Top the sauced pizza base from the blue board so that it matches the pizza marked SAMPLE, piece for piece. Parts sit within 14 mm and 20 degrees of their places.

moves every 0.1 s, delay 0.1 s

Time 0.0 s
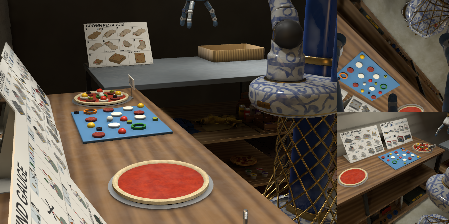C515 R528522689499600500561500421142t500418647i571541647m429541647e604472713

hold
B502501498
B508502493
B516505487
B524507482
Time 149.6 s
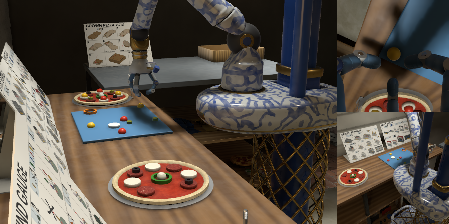C515 R471591666500600500404500472038t500473633i523513633m477514633e501472614

R497523501
R500521500
R501515500
R500509501
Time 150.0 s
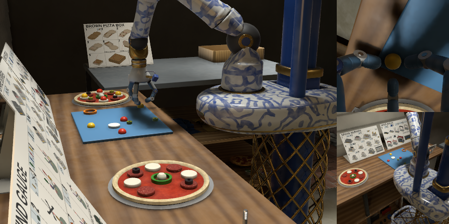C515 R470600667500600500404500472038t500473633i523513633m477514633e496478617

R500504500
hold
hold
Rt500504500i497499500m503498500
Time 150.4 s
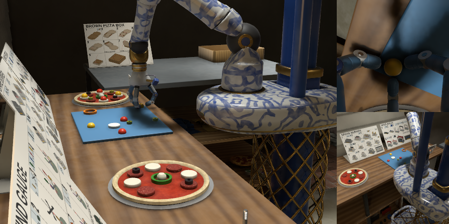C515 R470603667500600500404500472038t500473633i523513633m477514633e495479618

Rt500509500i492496500m508495500
Rt500513500i489494500m511494500
Ri490494500m509495500
Rt500499499i498498498m502499498
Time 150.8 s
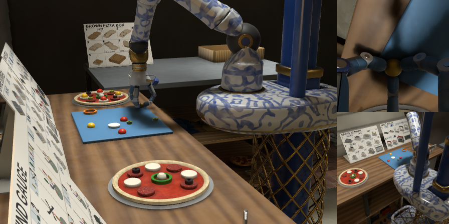C515 R470603667500600500404500472021t500482633i516510634m484510634e495479618

Rt500500497i496497495m504497495
Rt500502495i493496493m507496493
R500496500t500503497i494497495m506497495
R500490500m506497497
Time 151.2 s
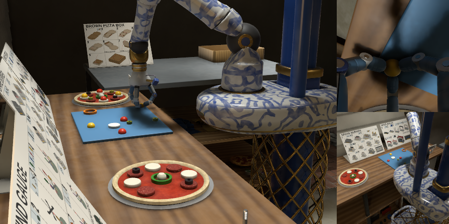C515 R470602667500600500404500472021t500480632i516509632m484509632e495479618

R500481500i494498497
R500475500
R500483500e506493492
hold
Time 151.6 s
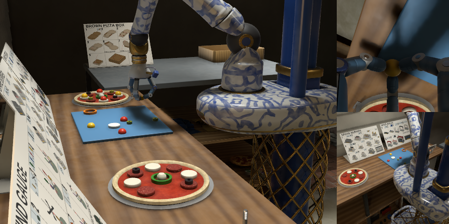C515 R470594667499600500404500472021t500480631i516509632m484508632e499475616

R500500500
Ri494497496
R501499499
R500493493
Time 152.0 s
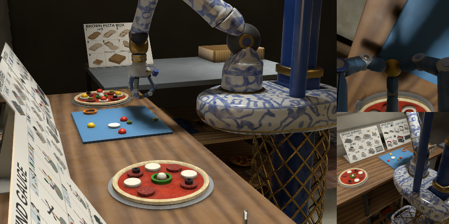C515 R470594667500600500404500472021t500480631i516509632m484508632e499474615

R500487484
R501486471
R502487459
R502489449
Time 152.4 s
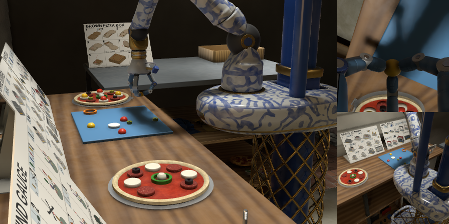C515 R471589657500600500404500472021t500480631i516509632m484508632e503470610

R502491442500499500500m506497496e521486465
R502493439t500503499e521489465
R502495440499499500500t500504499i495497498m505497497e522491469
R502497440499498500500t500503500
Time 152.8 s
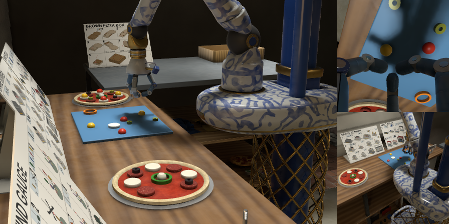C515 R471585631499600501404499471012t500483630i511506628m489506629e512464595

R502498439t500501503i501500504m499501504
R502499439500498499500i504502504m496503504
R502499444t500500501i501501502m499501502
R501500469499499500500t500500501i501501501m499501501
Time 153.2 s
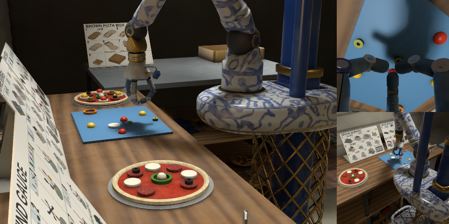C515 R472584604500600501405500468011t500485632i512506632m489506631e522461582

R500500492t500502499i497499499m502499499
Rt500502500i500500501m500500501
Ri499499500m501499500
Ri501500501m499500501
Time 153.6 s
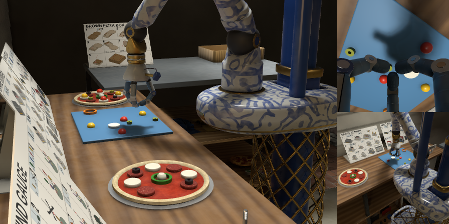C515 R473584599500600501405500467009t500487632i511506632m489506632e524461579

R500500504t500494501i506503501m494503501
R501500513t500488501i511506501m489506501
R501500525t500487500i512507500m488507500
R501499537i508505500m492505500
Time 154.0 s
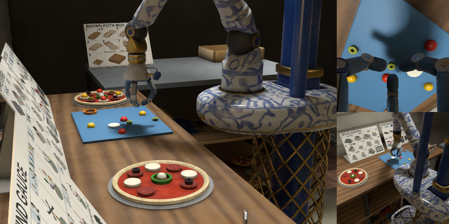C515 R473584605500600500405500467029t500477633i519511633m481511633e523461582

R502500546500499499500
R502502553
R502505554500499500500e481505524
R502509547
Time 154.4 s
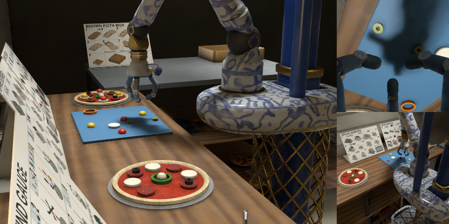C515 R474585624500600500406500466038t500473632i523513633m477513633e518461591

R502512535
R501513521
R500511511501499500500
R500506504
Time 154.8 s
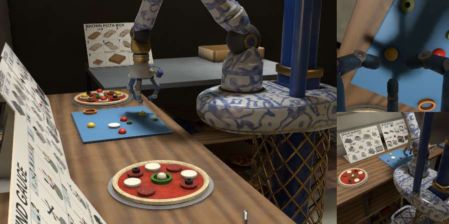C515 R474590638500600499406500466038t500473632i523513633m477513633e510465599

hold
hold
hold
R499510500
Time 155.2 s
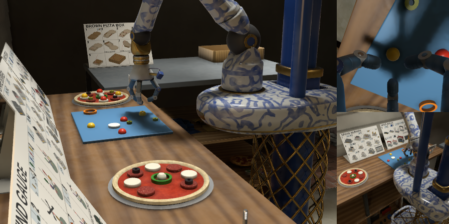C515 R474591638500600500406500465038t500473632i523513633m477513633e509465600

R498520500
R498522501
R500520500
R500515500
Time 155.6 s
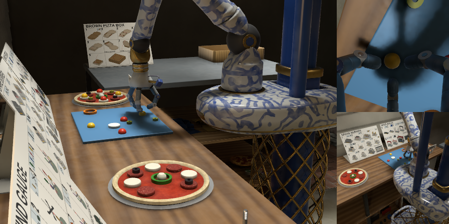C515 R474599638500600500406500465038t500473632i523513633m477513633e504469602

R500509500
R500504500
R501501500
hold
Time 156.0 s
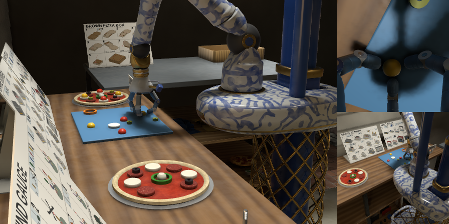C515 R474603638500600500406500465038t500473632i523513633m477513633e501472604

Rt500504500i498499500m502499500
Rt500509500i493496500m507496500
Rt500512500i490494500m510494500
Rt500510500i490494500m510494500
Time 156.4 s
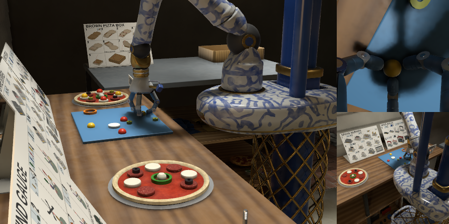C515 R474603638500600500406500465028t500479632i520511633m480511633e501472604

Rt500499499i498499498m502499498
Rt500500497i496498496m504498496
R500500500t500502496i494497494m506497494
R500496500
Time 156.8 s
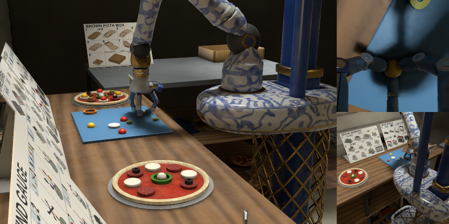C515 R474603638500600500406500465022t500481631i517509632m483509632e501472604

R500490500
R500481500e510491491
R500476500e514489489
R500483499m505497497
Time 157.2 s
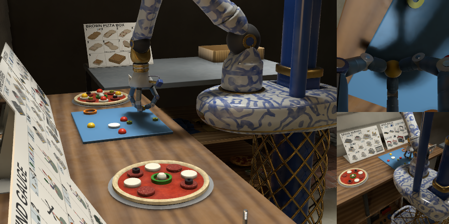C515 R474597638500600500406500465021t500481631i516509632m484509632e504469602

hold
hold
hold
R500493494
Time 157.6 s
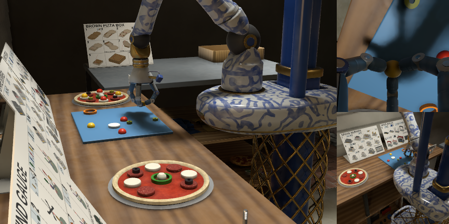C515 R474594638500600500406500465021t500481631i516509632m483509632e507467600

R500487485
R501486471
R501487459
R501489449
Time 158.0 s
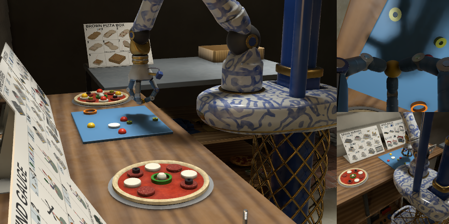C515 R474589629500600500406500465021t500481631i516509632m483509632e512464596

R501491443
R501493440500499500500e523496470
R501494439i495497497e521499471
R501496439499499500500e519501474
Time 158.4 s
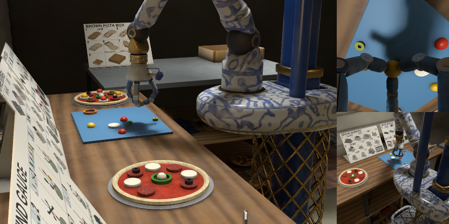C515 R474585603500600501407500464021t500481631i516509632m483509632e522461583

R501498439e517503475
R501499439499499500500e515506476
R502500439499498500500e514508476
R501500439
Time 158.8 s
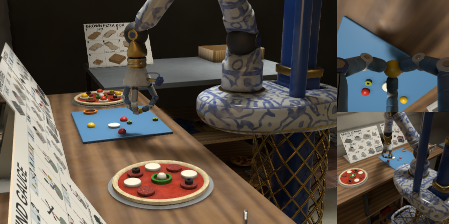C515 R475584576500600501407500463021t500481631i516509632m483509632e530463571

R501500439499499500500
R501500439499499500500
R501500439
R501500439499499500500e510518475
